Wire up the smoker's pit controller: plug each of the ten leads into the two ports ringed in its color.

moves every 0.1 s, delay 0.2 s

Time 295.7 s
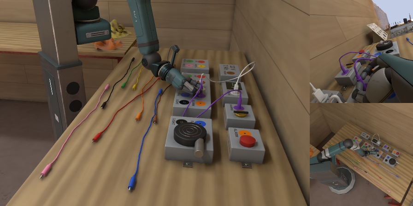C527 R541604473591540487488495401003t519534606i518560608m506545563e471507534

Ri500502500m500500506
Rt499500500m500500506
Rt499500500m500499505
Rm500499504
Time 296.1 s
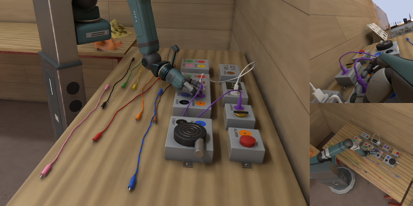C527 R541604473591540487488495401011t518529606i518565608m506545569e471507534

hold
hold
R500497500501500501500
R500493499502500503500
R500489498503500504500
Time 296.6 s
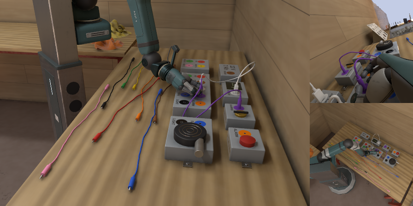C527 R541604473591540487488495401010t518529606i518565608m506543574e471507534

R500489498504500504500
R500490499503500503500
R500493499502500502500
R500496500
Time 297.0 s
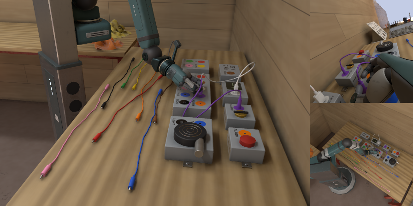C527 R541601473589545489488498401010t518529606i518565608m506543574e469502536

hold
hold
R500500500t500505500i500495500
hold
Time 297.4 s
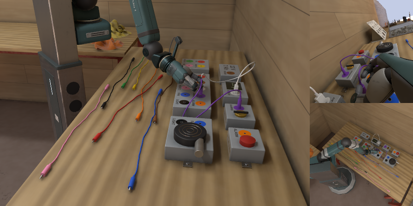C527 R541599473588547490488500401010t518529606i518565608m506543574e468499537

Ri500495500
Ri501495500
Rt500501500i501495500
Rt500501500i501495500
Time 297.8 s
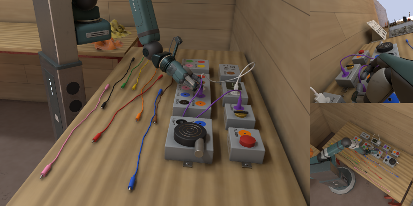C527 R541599473588547490488500401003t518534606i518560608m506543574e468499537

Rt500503500i500495500
Rt500503500i500495500
Rt500503500
Rt500498500i501495499
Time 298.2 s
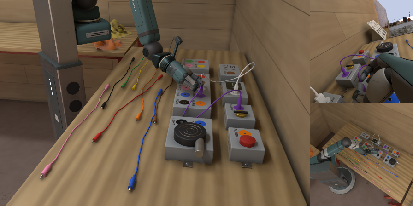C527 R541599473588547490488500401000t518535607i519554608m506543574e468499537

Rt500504497i501495497m500500499
Rt501511494i502490493m500500497
Rt502516491i503487490
R501502499m500500497
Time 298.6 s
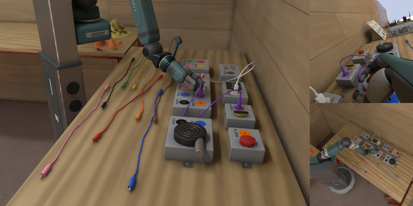C527 R541599473588547490488500401000t518535607i519552608m507543574e468499537

R501503499t501511494i502490493m500500497
R500505500t501509496i502491495m500500497
R500507501t501511495i502490494m500500497
R499508501t501512494i502489493m500500497
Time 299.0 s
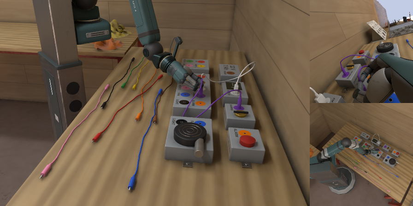C527 R541599472588546490489500401000t518536606i519552608m507544569e469500537

R499507500t501513493i503488492m500500497
R500506500501500501500t501515492i502487491m500500497
R500506501m500500497
R499507502i503487491m500501498
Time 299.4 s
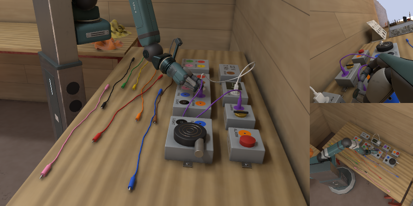C527 R541600472588546490488500401000t518537606i519551608m507544566e469501536

R499508503
R499509503
R499510502
hold
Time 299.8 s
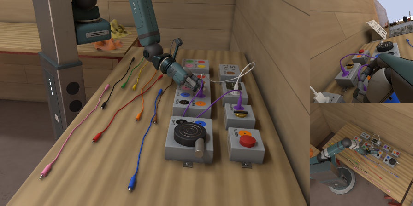C527 R541600473588546490489500401000t518537606i519552608m507544563e469501536

hold
R498510502
hold
R498511501
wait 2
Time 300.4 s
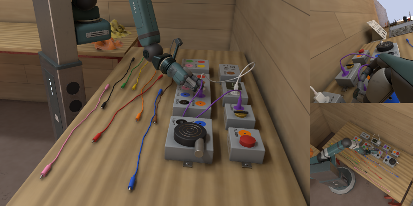C527 R541600472588546490489499401000t518537606i519552608m507545563e469501536

R498511502
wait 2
R499506501
R500502500
R500502500t501509495i502493494m500500502
Rt500500499i500504498m500499507
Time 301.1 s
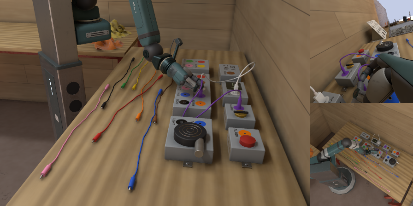C527 R541600472588547490489500401000t518537606i519552608m507545563e469501536

Rt499493501i498512500m500499506
Rt499491502i498513501m499500508
Rt499491502
Rt500496500i500504500m500499503
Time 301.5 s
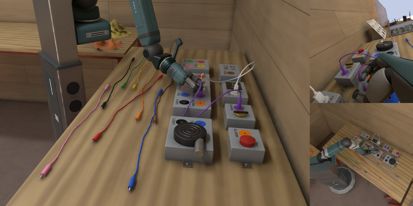C527 R541601472588547490489500401003t518534606i518559607m507543569e469501536

Rt500500499m500500502
Ri500499500m500500501
Rt500501500
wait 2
R495496501
R489490502500501500500
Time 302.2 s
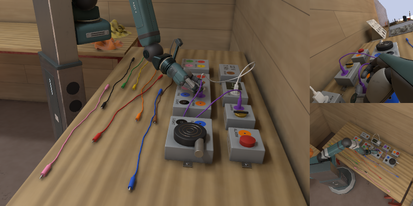C527 R541601472588547490489500401010t518529606i518565608m506543574e469501536

R482482503500502500500
R478477505500502500500t500498500i500502500
R472477516500502500500
R466480527
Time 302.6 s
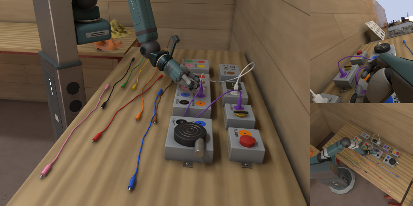C527 R537597473587547489487500401010t518529606i517565608m506543574e466496537

R460483537500501500500
R458485543499500502500
R464485542498497508500
R474486536497493516500
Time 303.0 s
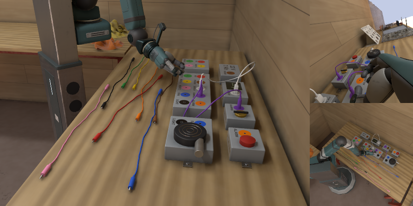C527 R522588483587547486484500401013t518527606i518567608m506543574e459484543

R488488526496489522500
R498490517496486525500
R503491513496484526500
R504491512496483526500
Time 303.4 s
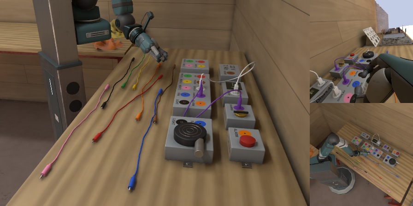C527 R510583497577563491494493400013t518527606i518567608m506543574e450472554

R504491512496481525500
R504490512496481523500
R504490512496481521500
R504491512497481520500
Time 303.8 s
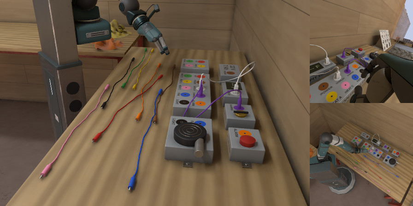C527 R510580503549587501522489403013t518527606i518567608m506543574e443465564

R504492511498483517500
R503494509499485514500
R502496507499488510500
R502496505499491507500
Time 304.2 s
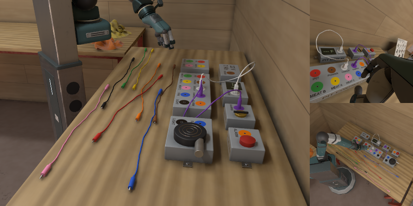C527 R510577508522597506549495413013t518527606i518567608m506543574e440462569

hold
R501499501500499501500
hold
hold
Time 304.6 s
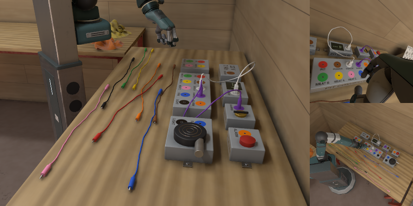C527 R510575510510599507560500420013t518527606i518567608m506543574e439462570

B500500504
B500500516
B500500534
B500500550
R500500501 B500500562
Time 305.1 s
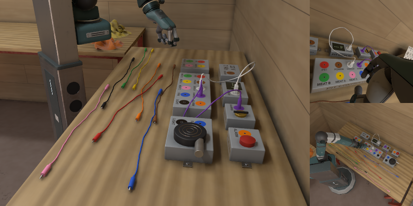C527 R511575512510599507562500421013t518527606i518567608m506543574e440462571

B500500568
B500500570
B500500565
B500500556
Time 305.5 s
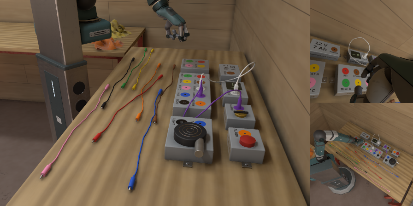C527 R522575531508599509574500433013t518527606i518567608m506543574e441462577

B500500543
B500500527
B499500510
R500500499 B493500501
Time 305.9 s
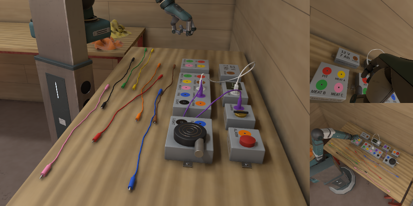C527 R529575551507599510584500446013t518527606i518567608m506543574e441462583

B484500498
B473500499
B463500499
B454500499
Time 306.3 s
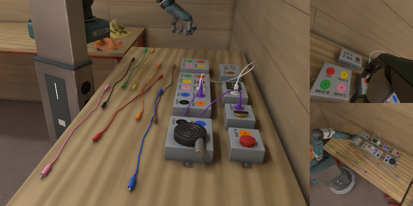C527 R528576551506599510585500448013t518527606i518567608m506543574e440462581

B446500499
B440500499
B435500499
B432500499
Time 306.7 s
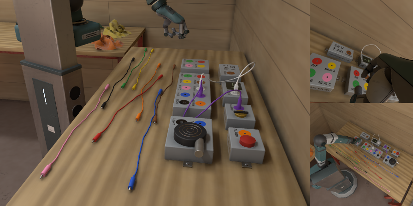C527 R518575534506599510585500448013t518527606i518567608m506543574e430462565

B430500499
B431500499
B432500499
B435500499
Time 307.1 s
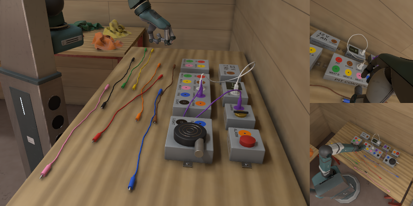C527 R503575510507599510585500447013t518527606i518567608m506543574e415462541

B441500499
R501500501 B447500500
B455500500
B463500500
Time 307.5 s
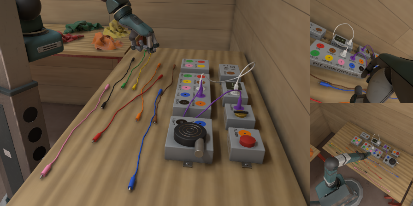C527 R488575486507599510585500447013t518527606i518567608m506543574e401462517

B473500499
B484500500
B494500499
B499500490
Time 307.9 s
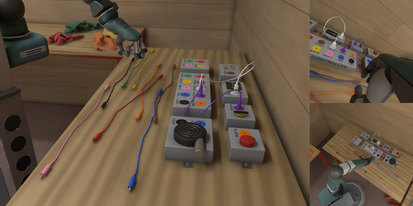C527 R479575472507599510585500447013t518527606i518567608m506543574e392462504

B501500474
B500500457
R500500499 B500500443
R500500499 B500500434
